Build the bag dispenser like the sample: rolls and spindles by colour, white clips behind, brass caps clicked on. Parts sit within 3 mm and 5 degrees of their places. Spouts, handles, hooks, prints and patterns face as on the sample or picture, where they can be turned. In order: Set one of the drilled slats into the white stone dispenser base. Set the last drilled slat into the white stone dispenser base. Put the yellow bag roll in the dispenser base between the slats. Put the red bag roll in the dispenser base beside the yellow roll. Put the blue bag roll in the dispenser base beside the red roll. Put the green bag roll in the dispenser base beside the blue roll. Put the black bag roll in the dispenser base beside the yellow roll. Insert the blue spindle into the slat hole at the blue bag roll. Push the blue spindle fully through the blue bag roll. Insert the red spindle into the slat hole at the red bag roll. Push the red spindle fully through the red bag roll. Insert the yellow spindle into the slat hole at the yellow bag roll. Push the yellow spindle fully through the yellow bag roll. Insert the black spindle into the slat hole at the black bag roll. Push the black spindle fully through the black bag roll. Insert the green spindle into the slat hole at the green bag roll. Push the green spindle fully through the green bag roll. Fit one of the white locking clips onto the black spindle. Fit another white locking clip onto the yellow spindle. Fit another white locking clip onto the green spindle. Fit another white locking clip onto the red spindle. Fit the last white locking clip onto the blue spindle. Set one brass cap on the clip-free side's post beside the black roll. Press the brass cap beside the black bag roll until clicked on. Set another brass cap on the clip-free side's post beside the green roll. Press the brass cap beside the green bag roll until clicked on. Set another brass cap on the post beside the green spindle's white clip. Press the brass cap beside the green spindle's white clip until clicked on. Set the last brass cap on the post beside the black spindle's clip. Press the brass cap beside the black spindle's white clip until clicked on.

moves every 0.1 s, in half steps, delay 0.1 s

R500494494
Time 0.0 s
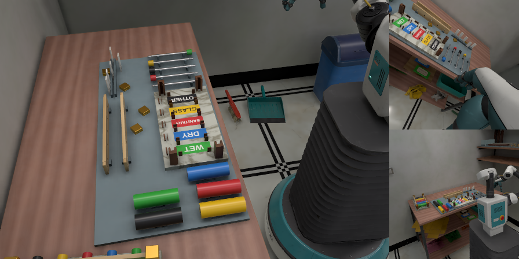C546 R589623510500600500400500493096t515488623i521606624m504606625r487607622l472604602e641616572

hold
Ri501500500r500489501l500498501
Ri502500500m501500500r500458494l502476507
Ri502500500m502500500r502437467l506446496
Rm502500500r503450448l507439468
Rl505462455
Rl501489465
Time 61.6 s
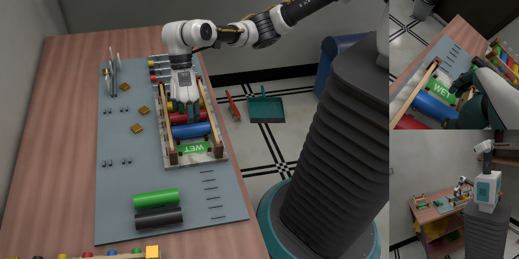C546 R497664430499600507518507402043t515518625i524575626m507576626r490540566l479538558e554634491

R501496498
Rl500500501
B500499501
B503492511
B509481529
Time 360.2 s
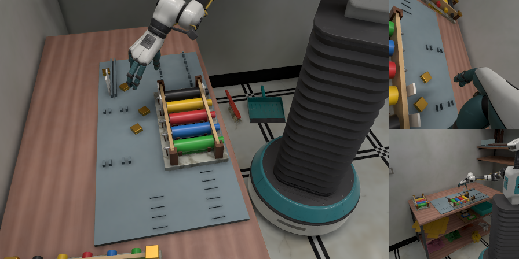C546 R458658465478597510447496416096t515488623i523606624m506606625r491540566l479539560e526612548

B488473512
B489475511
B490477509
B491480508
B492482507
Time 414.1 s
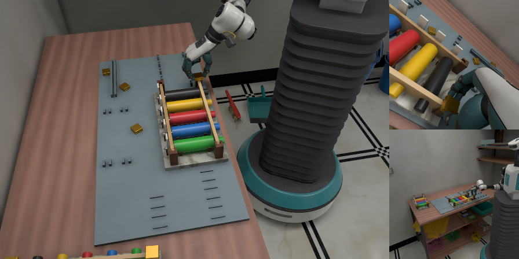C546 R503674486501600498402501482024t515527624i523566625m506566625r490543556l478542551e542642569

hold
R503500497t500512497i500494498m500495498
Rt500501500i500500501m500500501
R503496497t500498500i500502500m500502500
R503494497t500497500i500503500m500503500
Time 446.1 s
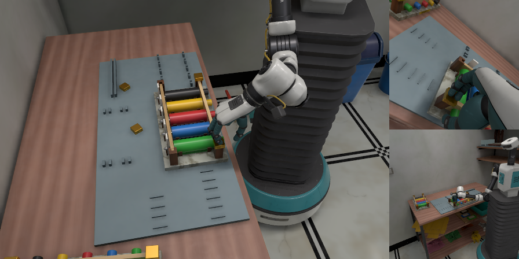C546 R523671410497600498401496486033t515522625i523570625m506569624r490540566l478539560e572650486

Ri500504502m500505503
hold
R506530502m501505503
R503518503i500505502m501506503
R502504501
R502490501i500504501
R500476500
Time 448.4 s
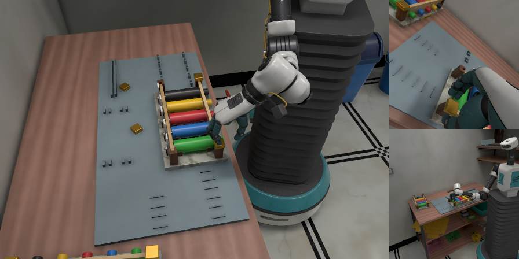C546 R522664404500600501401500485035t515522625i524571626m507572626r490540566l478539560e569645478

B497475468
B496466456
B496463451
B496466455
B497475468
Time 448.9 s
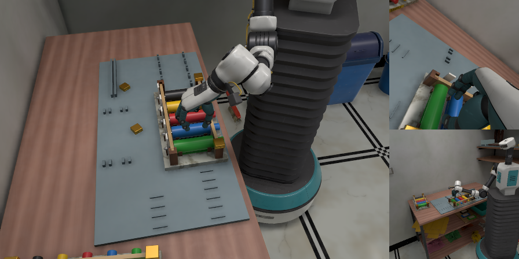C546 R492664421501600501400501499035t515522625i524571626m507571626r490540566l478539560e547645490

B498488485
hold
hold
hold
hold
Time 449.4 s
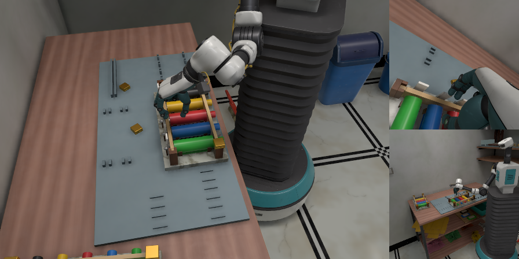C546 R486664427500600501400500503035t515522625i524571626m507571626r490540566l478539560e544645492

hold
hold
R504496501
hold
hold
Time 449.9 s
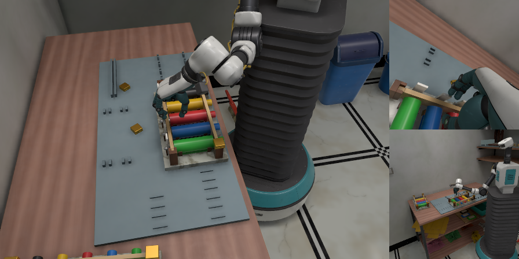C546 R484664427501600501400501503035t515522625i524571626m507571626r490540566l478539560e544645492

hold
R485498508500488500500
R463500516500476500500t500499500i500501500m499501500
R438504526499462502500
R424506530499450502500
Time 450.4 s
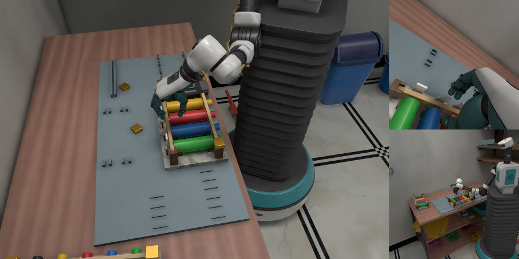C546 R480664429501600501400501492035t515522625i524572626m506572626r490540566l478539560e538647497

R413508534499444502500
R413512534499442502500
R417526532498444499500
R427542530498450499500
R446554523497464500500
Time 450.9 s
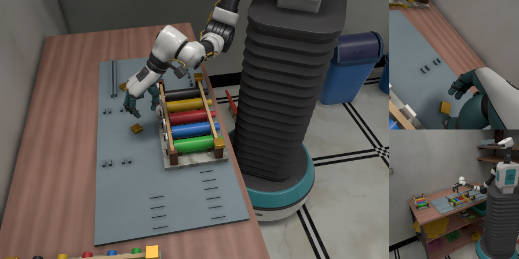C546 R458670437500600501415501447036t515521625i524572626m506572626r490540566l478539560e514650516

R469560515499476502500
R488552505
R496538502500496500500
R502520501
hold
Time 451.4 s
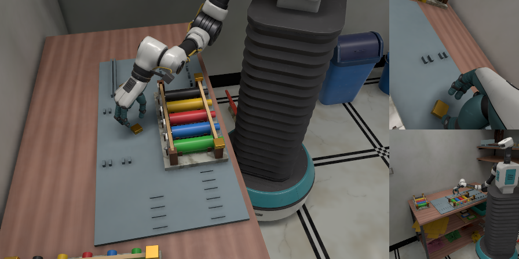C546 R451683439500600500424500435036t515521625i524572626m506572626r490540566l478539560e511650523

hold
hold
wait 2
R503494500
hold
hold
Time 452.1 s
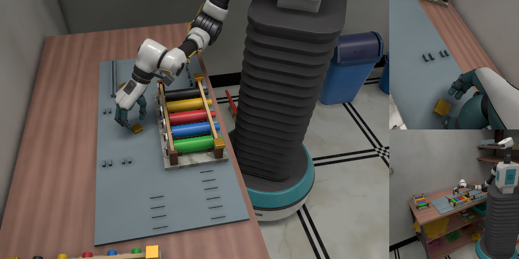C546 R451683439500600500424500435036t515521625i524572626m506572626r490540566l478539560e511650523

R502496501
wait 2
R504508501
R504518501
R507530501500502500500
R504532501
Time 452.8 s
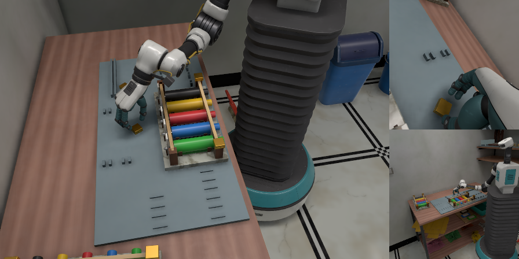C546 R452686439500600500424500435036t515521625i524572626m506572626r490540566l478539560e512651523

R504526501500502500500
R503514500t500506500i500494500m500495500
R503504500
R503500500t500506500i500494500m500494500
R502498501t500501500i500498500m500494500
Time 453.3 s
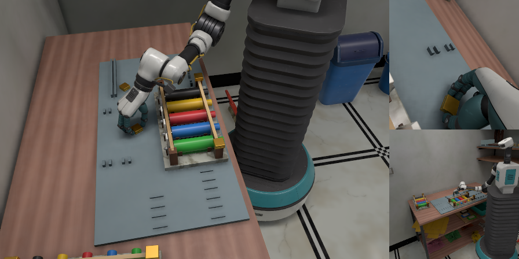C546 R452691439500600500423500436028t515525625i524568626m506568626r490540566l478539560e514651523

Rt501506499i500496499m500497499
Rt501517495i499492497m500494497r500501498l501500498
Rt502527491i498488496m500491495r500500497
Rt502527490i498488496m500489495r500500497l501500497
Rt503526491i498487496m500488495r500500497
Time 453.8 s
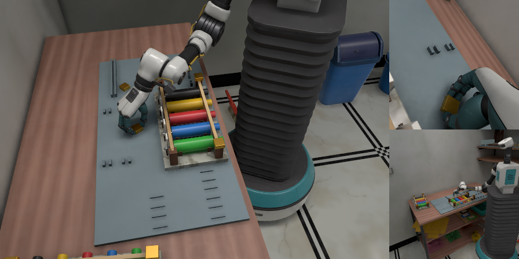C546 R452691440500600500423500436024t515527624i523566625m506567625r490540563l479539558e513651523

Ri499486496r500500497l501500497
R503484500r500500497
R504462498r500500497l500500498
R511432491499504502500r500501497l500500498
R520408480500510500500
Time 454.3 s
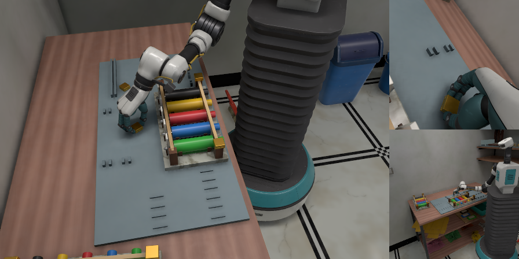C546 R452687439500600500423500436024t515527624i525566625m507567625r490540559l479539554e513651522

R535402462503516500500r500501498l500501498
R550414442504522498500
R564436426504528498500
R572460417506532500500r499501499l500501499
R576476412506534500500
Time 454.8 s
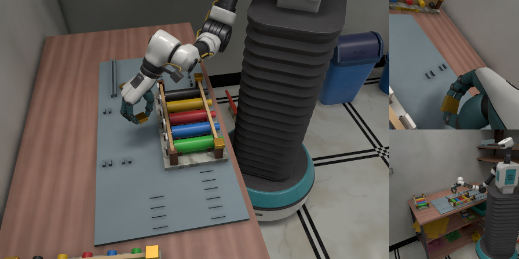C546 R465667424501600502412502453024t515527624i525566625m507567625r490541557l479540552e524646499

R577482413506536500500
R574490416504534498500t504525491r500502499l500501500
R569502422504530498500
R552516442501524498500
R533526465500514500500
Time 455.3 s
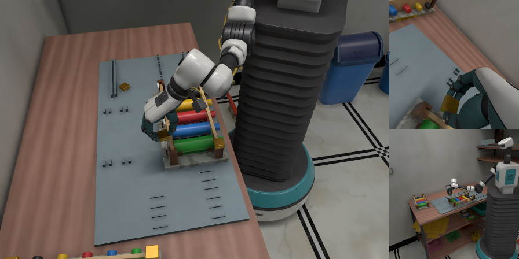C546 R481666405503600506403505478024t516528624i525566625m507567625r490543556l478542551e537632479

R515526486500506500500
R505514497500502500500
hold
hold
hold
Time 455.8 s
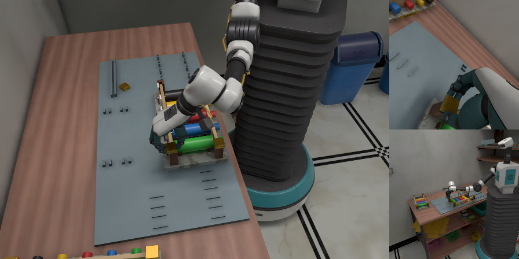C546 R483671402504600506402505483024t516528624i525566625m507567625r490543556l478542551e537631477

R503500503503500497500
R503506503504502495500
R502508501
R502508501
R503504503
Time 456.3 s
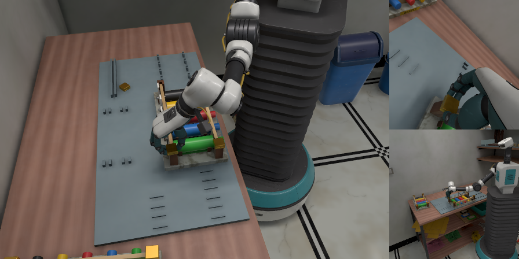C546 R483673402506600508402507483024t516528624i525566625m507567625r490543556l478542551e537630476

R505500507
R508498509
R508498509
R508498507497500503500
R506498505492500506500
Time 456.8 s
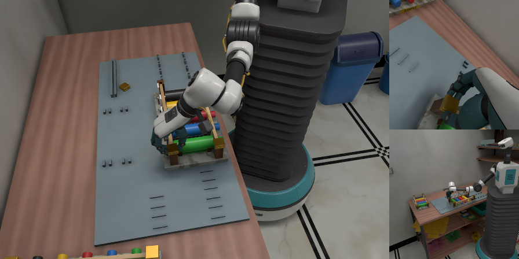C546 R484673403505600507402506483024t516528624i525566625m507567625r490543556l478542551e538632478

R505500504488500508500
R505502504488500508500
hold
R502498501497500503500
hold
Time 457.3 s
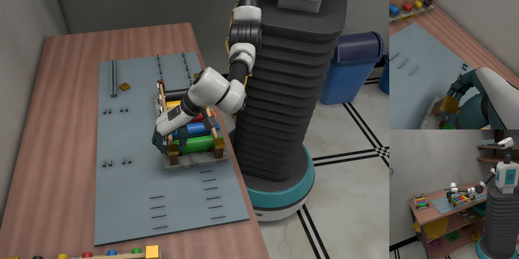C546 R484674403500600500401500483024t516528624i525566625m507567625r490543556l478542551e540635481

hold
Rt501519494i498489497m499491497
Rt500507498i499496499m500497499
Rt500499500i500501500m500501500
Rt500497500i500503500m500503500
Rt500496500i500504500m500504500
R503496500
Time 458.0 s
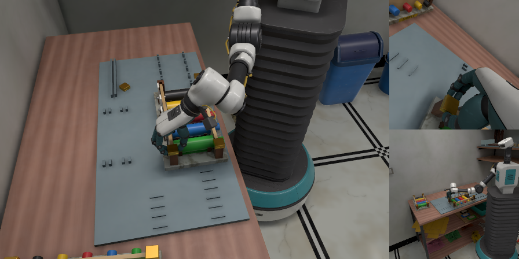C546 R484674403500600500401500483031t516524624i524569625m507570625r490543556l478542551e540635481

Rm500501500r500499502l500499501
Rr500498504l501498503
Rt499500500r500496505l501497504
R503494503i499500500r500498506l501499505
R503492503r500500504
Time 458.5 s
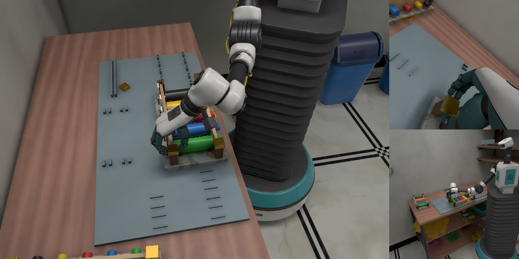C546 R484674403500600500401500483034t515522624i524571626m507571625r490540562l479539556e540635481

R503484503r500501503l500500503
R504476501r500500502
R513474500r500500502l500500502
R523480504r500500502
R530488505
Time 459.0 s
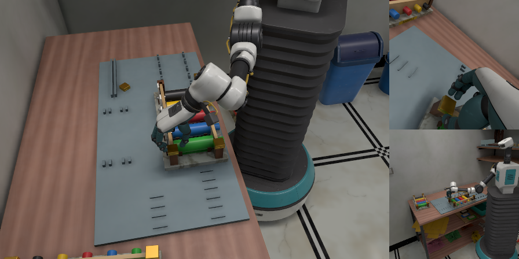C546 R487669403500600499401500483034t515522624i524571626m507571625r490540566l478539559e541635481

R529498506
R520508504
R510512503
R506516502
R506520502m499501500
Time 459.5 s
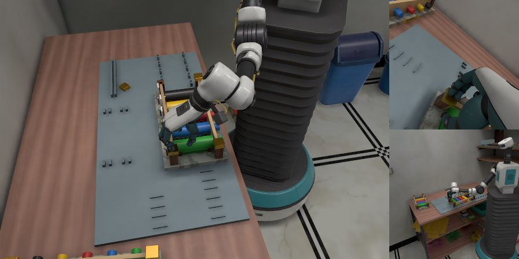C546 R489671404499600499401499483033t515522624i523571625m507570625r490540566l478539559e544636482

R509526502m499501501
R509532502
R507534504
R509538505m500502501
Ri501502501m500502502
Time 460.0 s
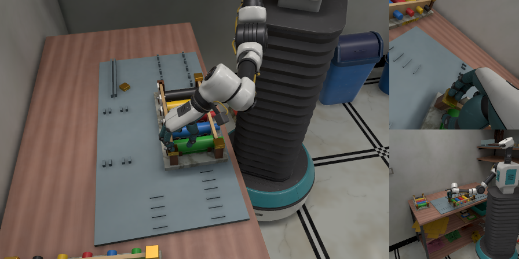C546 R489671404497600497401496483033t515522624i523570625m506570624r490540566l478539559e545637482

R510538503m500503502
Ri502502501
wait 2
R506524502m500504503
R506510502t500499500i502504501m500505503
R503496503i502504501
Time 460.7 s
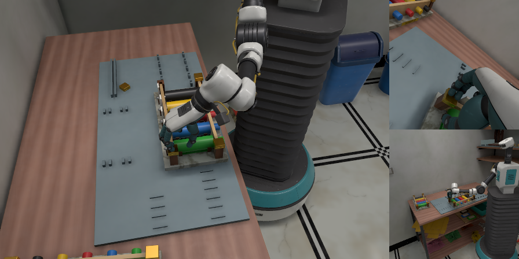C546 R490671404497600498401497483034t515522624i524571625m507571625r490540566l478539559e545637482

R503484503i501503501
R496466507501496496500m500504502
R488452516500488497500i499498499m500501500
R469456536500472500500m500498498
R450472558500456500500
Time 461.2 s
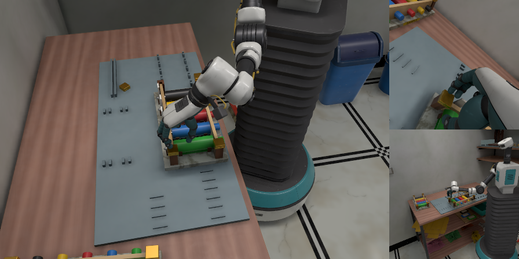C546 R488665406500600499403500477038t515522624i525573625m506575627r490540566l478539559e543638484

R435492573500446500500i499500500m500498499
R430506582500438500500
R431514586500436500500
R436514587499434502500
R440514588499434502500
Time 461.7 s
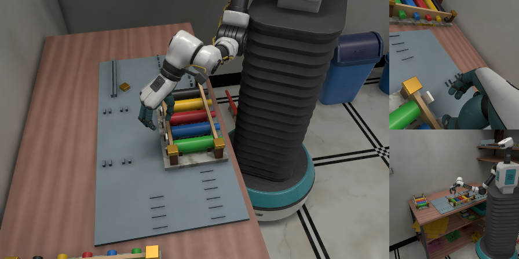C546 R469666427500600499429500429036t515522624i524573625m506572625r490540566l478539559e523650508

R442514590500436500500
R443514591500438500500
R445516595500436500500
R448516595501436498500
R449516596501438498500
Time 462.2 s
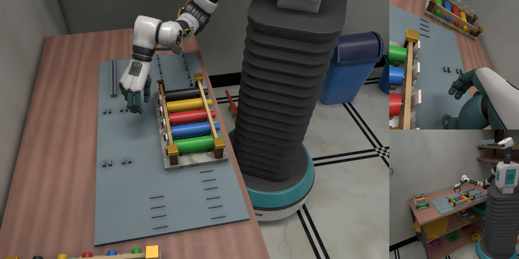C546 R456670448499600500473500404036t515522624i523573625m506572625r490541566l478539559e491639546

R450516595500438497500
R452514593500438497500
R452514590498438499500
R452514590500438500500
R453514589500438500500
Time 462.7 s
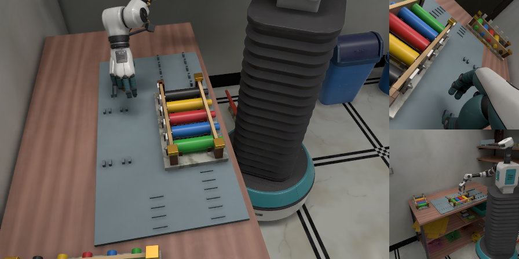C546 R443675474499600500532500405036t515521624i523573625m506572625r490540566l478539559e473609563

R457514587500436500500
R466516579498440499500
R474520570500446497500
R485526548501462498500
R493530526501478498500
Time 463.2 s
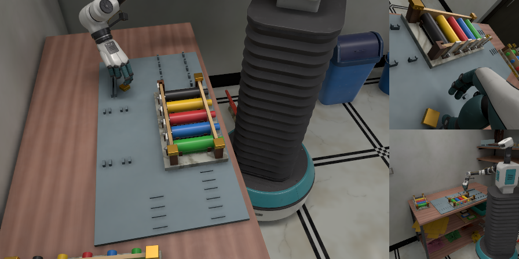C546 R435679491500600499570499429036t515521624i523573625m506572625r490540566l478539559e473612557

R499522510503490500500
R502508504
hold
hold
hold
R503506503500502500500
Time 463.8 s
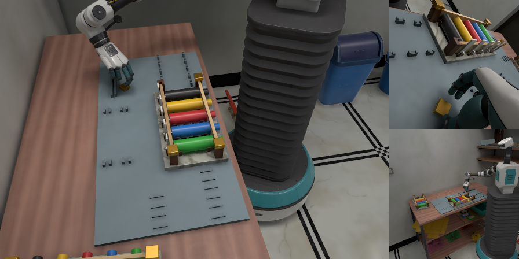C546 R434683493500600500575500434036t515522624i523573625m506572625r490540566l478539559e474615555

R503518503500504500500
R503528503500504500500
R504532501502504501500
R504524501
R503512500t500504500i500496500m500495500
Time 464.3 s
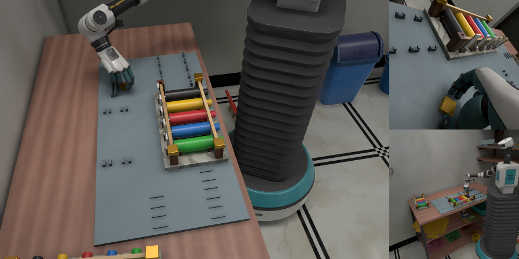C546 R434690494500600501573500431036t515522624i523573625m506572625r490540566l478539559e476619553

R502504501499500502500
Rt500504500i500496500m500495500
Rt500503500i500496500m500495500
R503498500t500499500i500496500m500499500
Ri500498500
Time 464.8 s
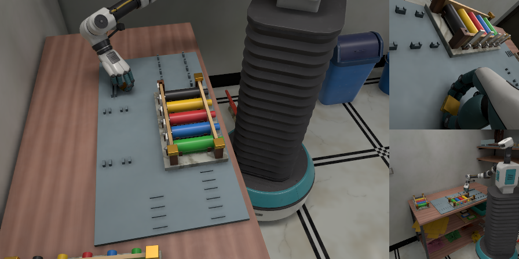C546 R434691494500600500573500432028t515524624i524567625m506567626r490540566l478539559e476620552

Rt501510498i500497499m500495498r500500499l501500499
Rt502520495i499493498m499491497r500500497l501500497
Rt503527492i499489497m499488496
Rt502525492m499488495r500500497
R504486498500502500500i498488496m500487495r500500497l500500498
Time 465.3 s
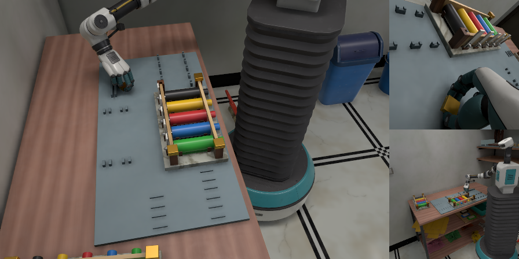C546 R434691494500600500573500431024t515527624i524566625m506566625r490540563l479539557e476620552

R505466494500504500500l501500498
R508450472500516500500r500500497l501501498
R517448443500534503500l500501498
R522454422500550503500t502525492r500501497l500500498
R523464415500558503500l500500498
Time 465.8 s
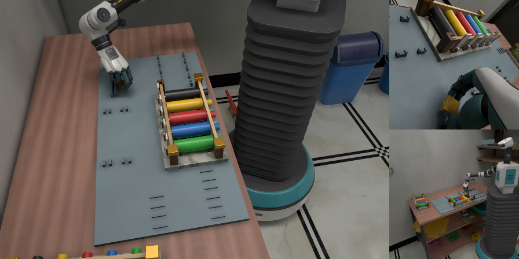C546 R436682484499600501557501418024t515527624i523566625m507565625r490541559l479540553e474614558

R522472416500564503500
R524476423500566503500i499489497r499501498l500501499
R528476434500566503500
R531476445500564503500
R536476458499566502500r500502499l500501499
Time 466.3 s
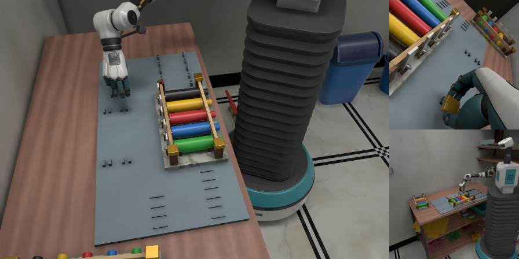C546 R442676466497600503505503400024t515527624i523566625m507565625r490542556l478541552e478620559

R539476470499566502500
R540474481502566501500
R542474494502566501500
R543474505502566501500
R547476516502566501500
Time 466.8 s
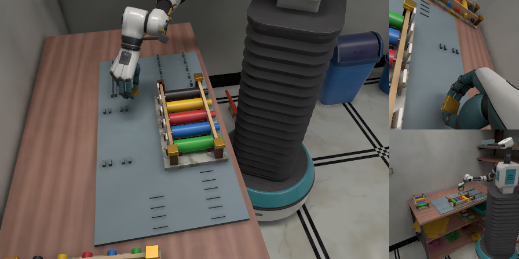C546 R451671462499600504456503410024t515527624i523566625m507565625r490543556l478542551e488633558

R547476525504566501500
R546476532504566501500
R547478538503566500500
R546480545503564500500
R543488548504560498500
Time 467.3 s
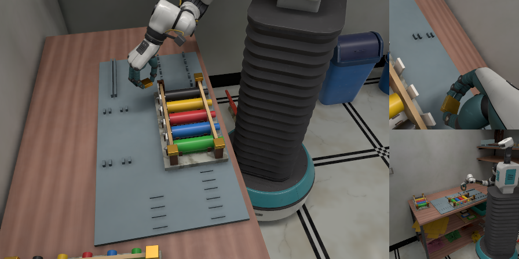C546 R463665471502600505411504454024t515527624i523566625m507565625r490543556l478542551e505648551

R539506547504554498500
R530522536504540498500
R519534521503524500500
R509530508503510500500
hold
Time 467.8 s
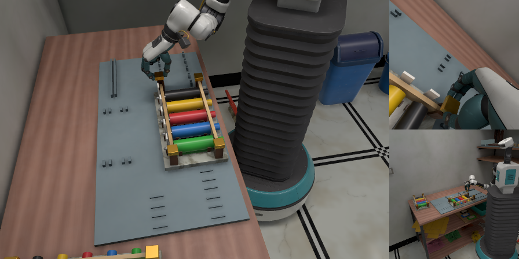C546 R470669478504600506402505482024t515527624i523566625m507565625r490543556l478542551e517655548

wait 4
R501498498
hold
hold
R501498498
hold
hold
R500502497504498498500
R500508497505496497500
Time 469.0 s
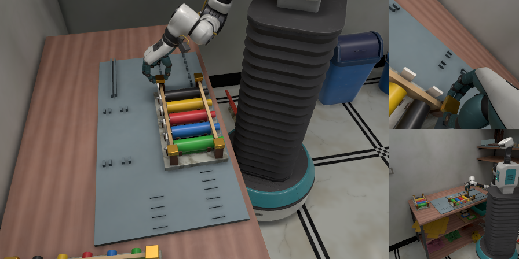C546 R469671478505600507402506482024t515527624i523566625m507565625r490543556l478542551e518655548

R500510497
R501508498501498498500
R504506501
R506502505
R508500507
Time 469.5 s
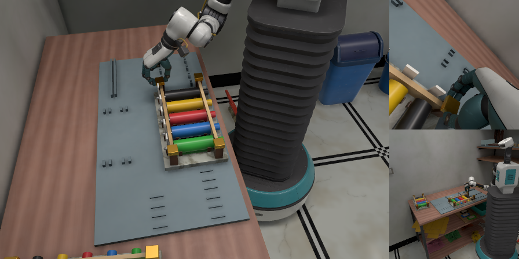C546 R469673478506599509402508481024t515527624i523566625m507566625r490543556l478542551e518655548

R506500508
R505498504496500505500
R506500502492500506500
R506502502488502508500
R504502501488502508500
